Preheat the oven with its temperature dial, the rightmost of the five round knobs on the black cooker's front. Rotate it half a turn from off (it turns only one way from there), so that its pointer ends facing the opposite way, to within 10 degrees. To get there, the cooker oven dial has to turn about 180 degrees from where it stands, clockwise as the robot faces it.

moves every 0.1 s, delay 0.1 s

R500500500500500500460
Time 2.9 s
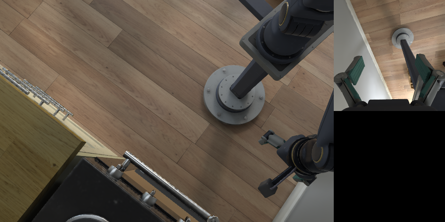C580 R562671251500600500434500575096e573579316

R495502500498500500460
R486506501496500501460
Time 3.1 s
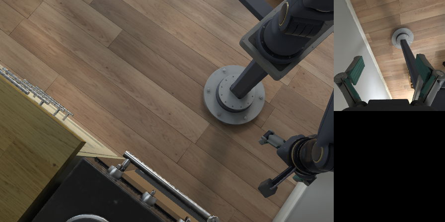C580 R562672251500600500434500575096e573579316

R473511502492499503500
R460516502488499505460
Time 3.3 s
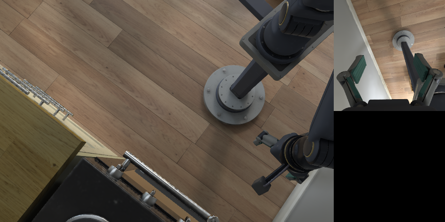C580 R558673251499600495434503575087e573579316

R453519503487499507460
R450519504486499509461
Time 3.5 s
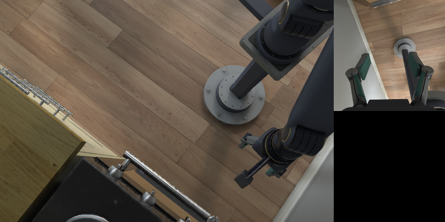C580 R548677252495599486433507574070e572578318

R450519504486499511500
R451519503487500513500
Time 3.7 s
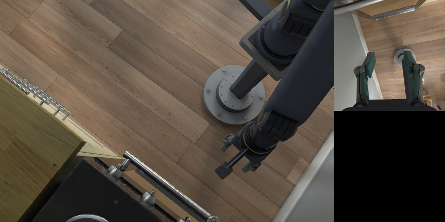C580 R537682252489596475432511572052e570579318

R453518502488501514500
R454517503489501515500
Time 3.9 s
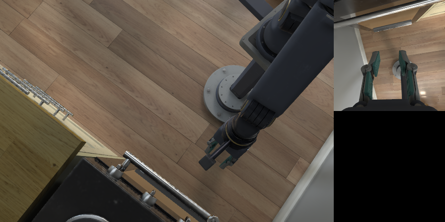C580 R527686253479592466431511571036e568579316

R455517504490501516500
R457516504490501516500
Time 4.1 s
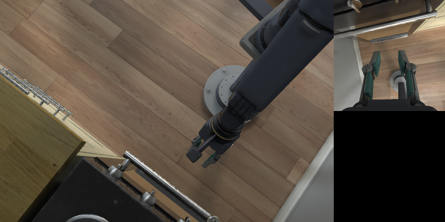C580 R517690253469586459430509571036e563580313

R459516503489501515500
R461515502489501515500
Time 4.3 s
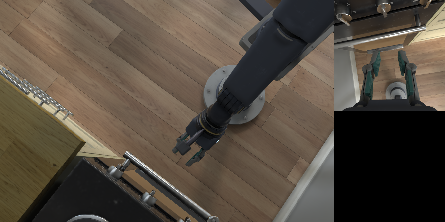C580 R507693254459578453430506571036e555583310

R463514502489501515500
R465513502488500514500
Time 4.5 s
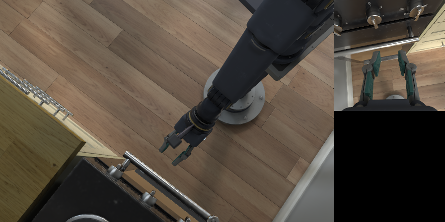C580 R499696255450569447430504571036e547586307

R468511501488499514500
R470510501488499514500
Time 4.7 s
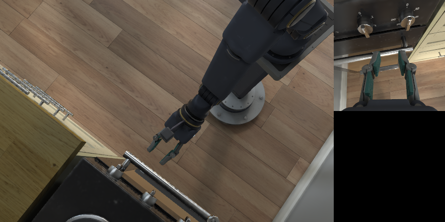C580 R491699255444558441429503571036e538592303

R473510502487499514500
R476509502487498513500
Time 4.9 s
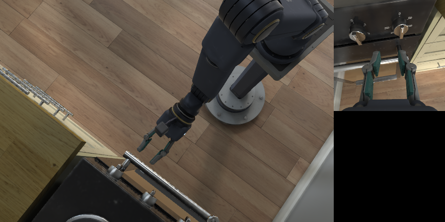C580 R485701255439546436428502570036e529599301

R479507501487497513500
R482505501487496513500
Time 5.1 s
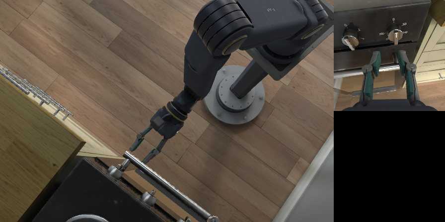C580 R480703256436534431427502568036e520608300

R486504501487496512500
R489503500487495512500
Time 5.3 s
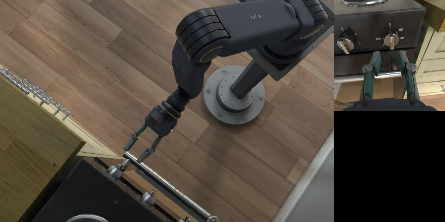C580 R476704256436520426425501566036e513616300

R492502500489495510500
R497500501493496507500
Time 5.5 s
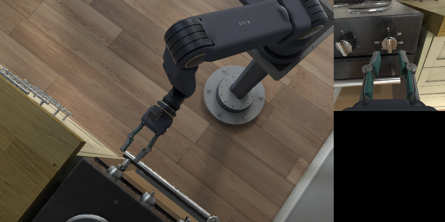C580 R474705256438507422422501562036e508624300

R500500500496498504500
R500500500
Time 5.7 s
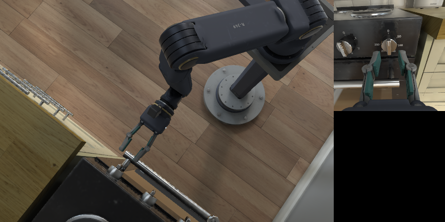C580 R473705256440501420420500560036e506629301

hold
hold
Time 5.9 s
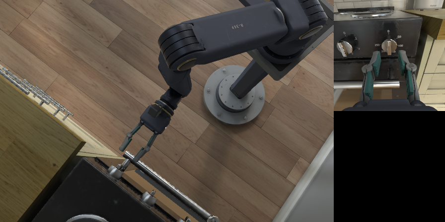C580 R473705256440500420420500560036e505630301

hold
R496500494500500500490
R491500488
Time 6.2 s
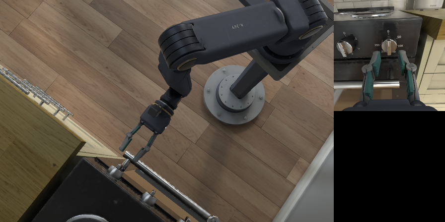C580 R473705256440500420420500560036e505630301

R489500485
R490500486
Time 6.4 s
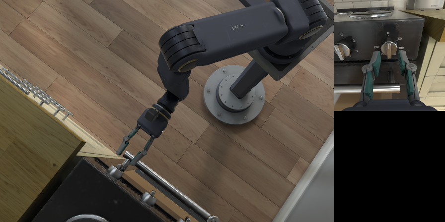C580 R471705253440500420420500560035e506630300

R492500489
R494500492500500500474
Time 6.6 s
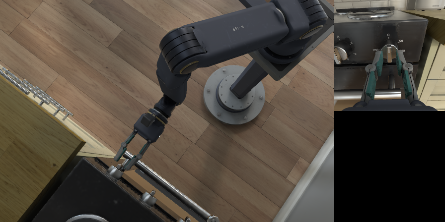C580 R469705250440500420420500560026e506630299

R496500495
hold
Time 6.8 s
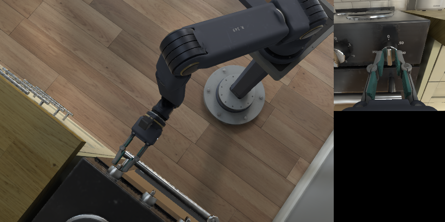C580 R467705248440500420420500560019e506631299

hold
hold
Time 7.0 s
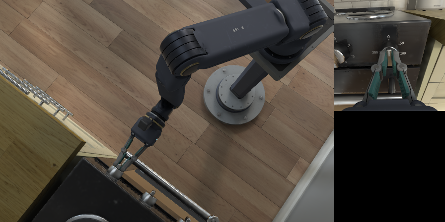C580 R467705248440500420420500560010e506631298

R500499500496500495500
R500499500491500487500
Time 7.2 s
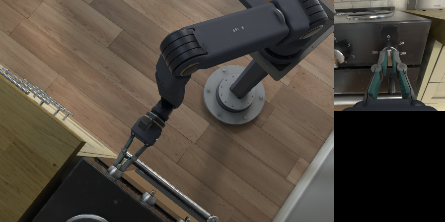C580 R467705248440500420420501560010e506631298

R500500500482500476500
R500500500475500467500
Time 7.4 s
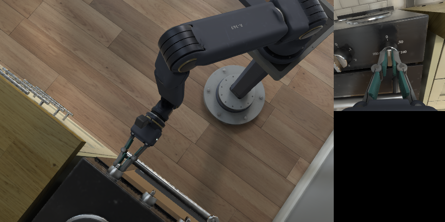C580 R467705248440500420421517559010e505631300

R500500500471500462500
R500500500470500460500
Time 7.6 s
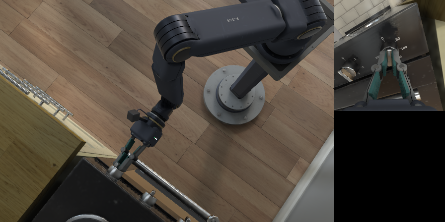C580 R467705248440500420431550552010e503631305

R500500500470500460500
R500500500470500460500
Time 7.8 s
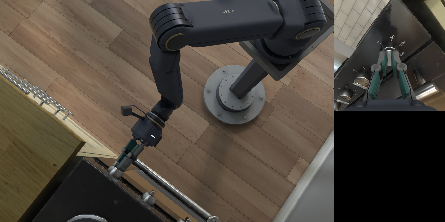C580 R467705248439500420451579537010e501633312

R500500500470500460500
R500500500469500459500
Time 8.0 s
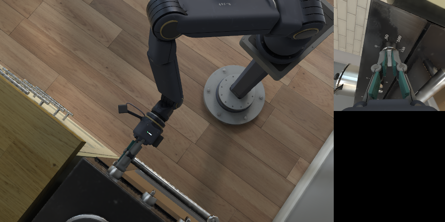C580 R467705248439500420478596517010e499635318

R500500500469500459500e495512527
R500500500469500460500e496513526
